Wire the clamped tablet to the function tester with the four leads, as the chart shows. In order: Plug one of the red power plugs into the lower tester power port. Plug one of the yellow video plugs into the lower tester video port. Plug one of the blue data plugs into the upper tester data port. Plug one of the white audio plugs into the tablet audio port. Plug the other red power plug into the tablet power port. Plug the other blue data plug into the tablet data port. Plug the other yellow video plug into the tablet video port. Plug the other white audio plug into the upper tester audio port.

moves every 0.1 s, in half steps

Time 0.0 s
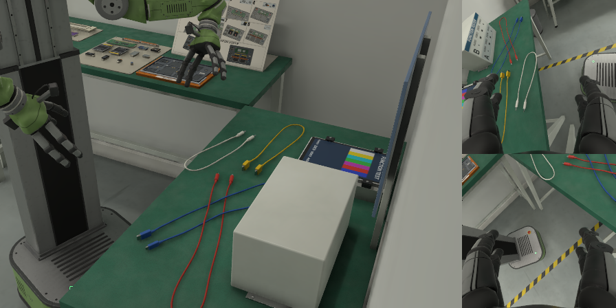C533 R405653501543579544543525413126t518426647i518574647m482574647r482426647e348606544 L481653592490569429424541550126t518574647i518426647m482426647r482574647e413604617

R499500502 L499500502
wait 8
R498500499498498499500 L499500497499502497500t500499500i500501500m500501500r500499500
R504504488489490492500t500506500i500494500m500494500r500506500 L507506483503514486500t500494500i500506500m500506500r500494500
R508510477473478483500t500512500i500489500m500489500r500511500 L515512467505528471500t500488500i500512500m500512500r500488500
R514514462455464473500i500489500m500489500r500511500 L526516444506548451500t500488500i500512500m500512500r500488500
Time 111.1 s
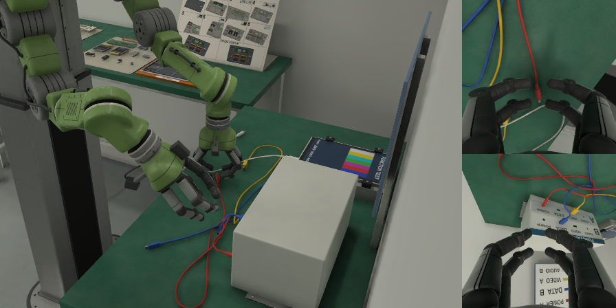C533 R493647433567574498503500600019t518482646i518517646m482518647r482482646e406622493 L496688514500600500400500503021t518518631i518482630m482482630r482518631e451609575

L506524501500474500500
L504524502498482499500
L501524503
L499522502t500497500i500503500m500503500r500497500
L499512502t500495500i500505500m500505500r500495500
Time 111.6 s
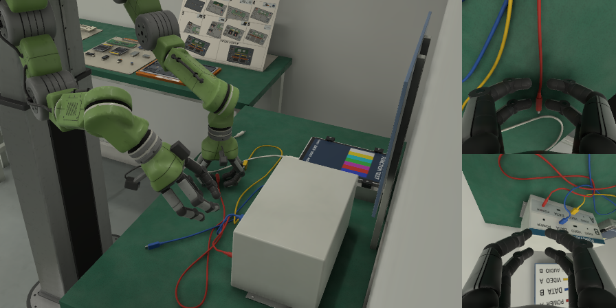C533 R493647433567574498503500600019t518482646i518517646m482518647r482482646e406622493 L497695514500600500401500489020t518518631i518482630m482482630r482517630e453611574

L498504504501500498500t500495500
L499498502t500496500i500505500m500505500r500495500
Lt500497500i500505500m500505500r500495500
Lt500497500i500505500m500505500r500495500
Lt500497500i500505500m500505500r500498500
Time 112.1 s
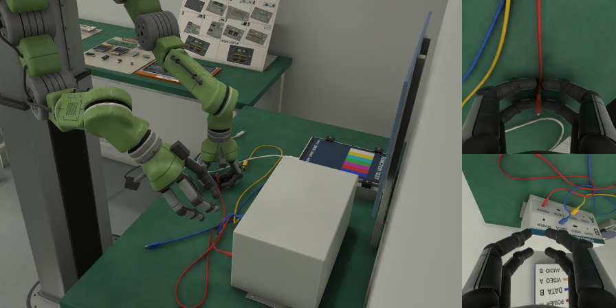C533 R493647433567574498503500600019t518482646i518517646m482518647r482482646e406622493 L497696514501600500401501489006t518512631i518489631m482489631r482511631e453611573

Lt500496500i500505500m500500499r500501500
Lt500496500i500505500m500499499
Lt500496500i500505500r500500499
Lt500495499i500506499
Lt500494499i500506499
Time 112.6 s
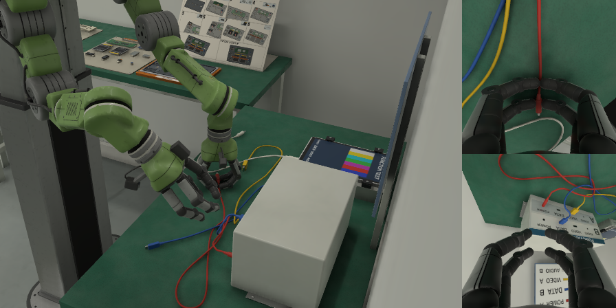C533 R493647433567574498503500600019t518482646i518517646m482518647r482482646e406622493 L497696514501600500401501489000t518508632i518493632m482488630r482512631e453611573

Lt500498498i500503498m500502500r500498499
Lt500496496i500507495m500505497r500494497
Lt500495495i500508494m500507497r500493497
Lt500495496i500508495
hold
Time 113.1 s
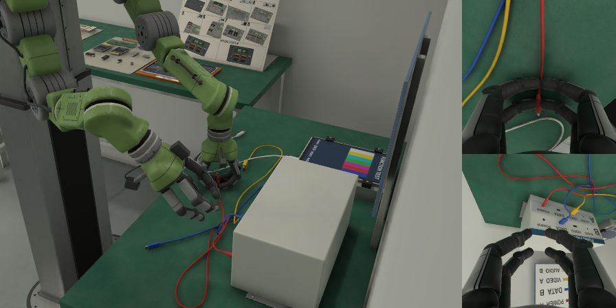C533 R493647433567574498503500600019t518482646i518517646m482518647r482482646e406622493 L497696514501600500401501489000t518508631i518494631m482489630r482510630e453611573

Lm500505498
hold
L499498502t500493496i500510494m500508496r500492496
L499490502t500492495i500511493
Re501498498 L499480502i500512493m500510495r500491495e498502504
L499470502t500491494i500513492r500490494
L500462504500502500500m500511494r500489494
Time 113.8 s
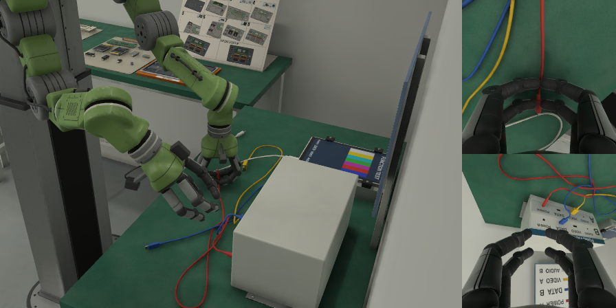C533 R493648433567574498503500600019t518482646i518517646m482518647r482482646e406622493 L497692514501600500401501489000t518508631i518494631m482489630r482510630e452611574

L509450514500516500500i500514491m500512493r500488493
L520446527499532502500t500490494i500515491
L532456538500548500500t500489493i500516490m500513492r500487492
L540472549502560501500i500516489m500514491r500486491
L540482551502564501500t500488492i500517488m500515491r500485491
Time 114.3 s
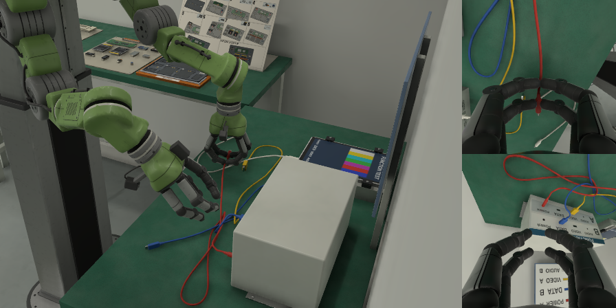C533 R493647433567574498503500600019t518482646i518517646m482518647r482482646e406622493 L504680522500600499403500524000t518508632i518494631m482489630r482510630e452609579

L541482550501564498500t500488491r500485490
L540482551501566498500t500487491i500518487m500516490r500484490
L540484551500566500500t500487490i500519486m500517489r500483489
L542488552502566501500t500486490i500520486
L544492553501566498500i500520485m500518488r500482488
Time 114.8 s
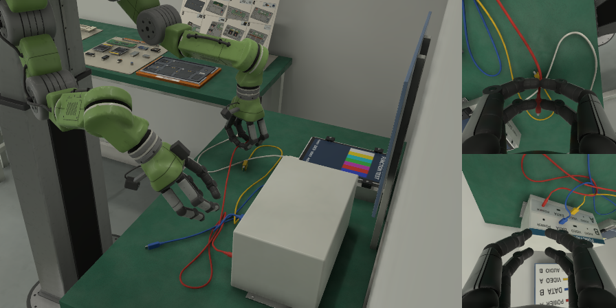C533 R493647433567574498503500600019t518482646i518517646m482518647r482482646e406622493 L516676535499600499435500576000t518508632i518494631m482489630r482510630e454610582

L546498557501566498500t500485489i500521484m500519487r500481487
L546504557501564498500i500522484m500520487
L548510558501564498500t500484488i500522483m500520486r500480486
L549516561501566498500i500523482m500521485r500479485
L549518561501566498500t500483487i500524481
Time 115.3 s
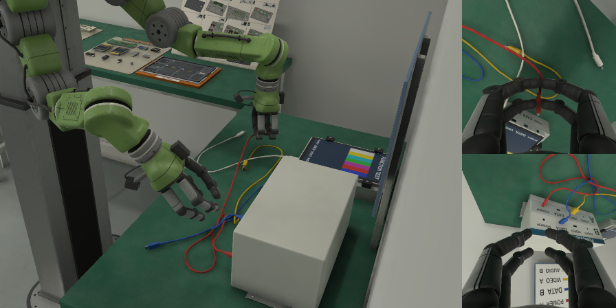C533 R493647433567574498503500600019t518482646i518517646m482518647r482482646e406622493 L529678551499600499492501600000t518508632i518494631m482490630r482510630e459612584

L548518558501564498500m500522484r500478484
L545518552501556498500t500483486i500525480m500523484r500477483
L542516541501546498500t500482486i500525479m500523483
L539514521502530496500t500482485i500526478m500524482r500476482
L538512502502516496500t500481485m500525482
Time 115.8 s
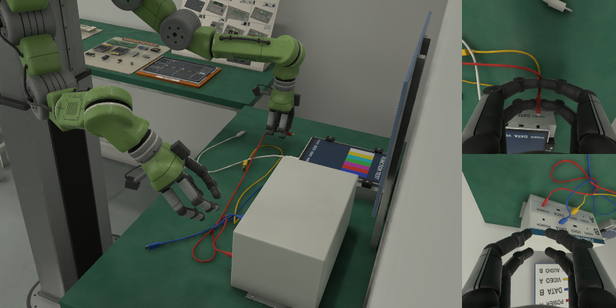C533 R493647433567574498503500600019t518482646i518517646m482518647r482482646e406622493 L542683563499600499538501592000t518508632i518494631m482490630r482510630e468613585

L534512491501506498500i500527477m500525481r500475481
L530510487t500480484i500528476m500526480r500474480
L518504492r500474479
Lt500480483i500529475m500527479r500473479
L497498501t500479482i500529474m500528478r500472478
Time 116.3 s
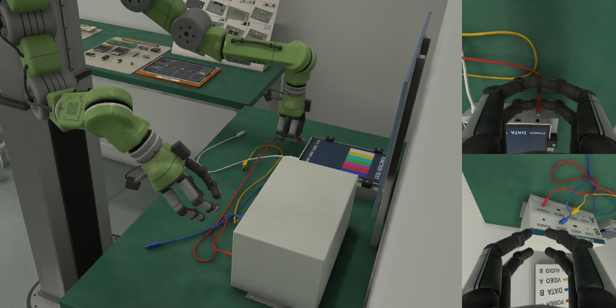C533 R493647433567574498503500600019t518482646i518517646m482518647r482482646e406622493 L549686561499600500541500591000t518507632i518494631m482490630r482510630e475612582

Li500530473r500472477
Lm500529476r500471476
Lt500478481i500531472
hold
hold
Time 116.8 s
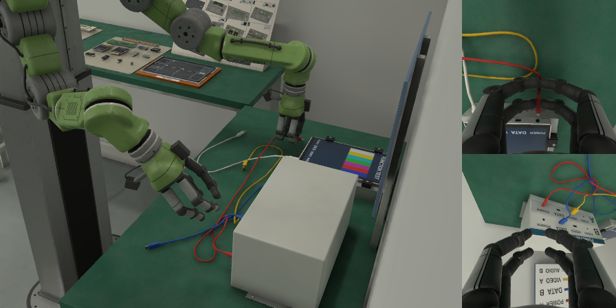C533 R493647433567574498503500600019t518482646i518517646m482518647r482482646e406622493 L548686561500600500541500591000t518507632i518494631m482490630r482510630e475612583

hold
hold
hold
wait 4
L504496497
L510494494502500501500
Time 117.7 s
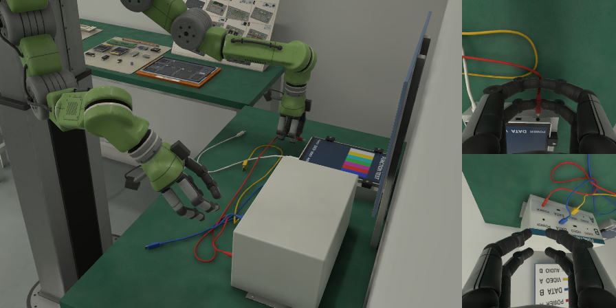C533 R493647433567574498503500600019t518482646i518517646m482518647r482482646e406622493 L549685560500600500540500591000t518507632i518494631m482490630r482510630e476612582

L510496494
L509500496
L506504497
L508502498
L507500499
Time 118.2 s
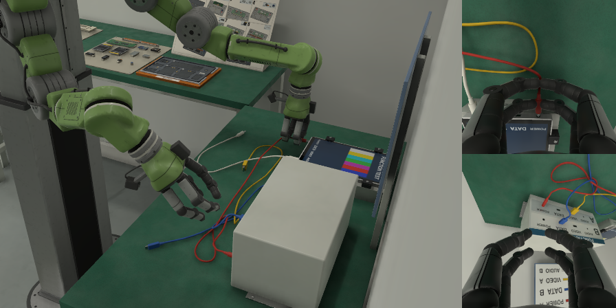C533 R493647433567574498503500600019t518482646i518517646m482518647r482482646e406622493 L552686559499600501541500591000t518507632i518494631m482490630r482509630e479610581

L508496498
hold
hold
L509496496
L512496495
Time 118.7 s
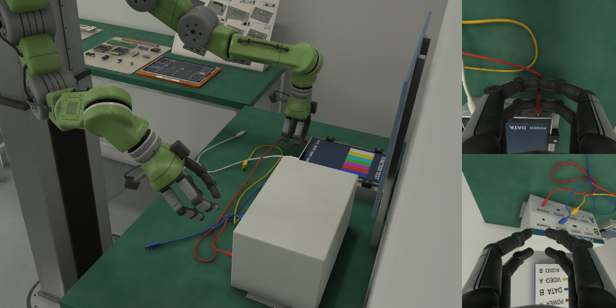C533 R492647433567574498503500600019t518482646i518517646m482518647r482482646e406622493 L553686559499600501541500591000t518507632i518494631m482490630r482509630e481610580

L513496493
L515496492
L515496492
L518494492
hold
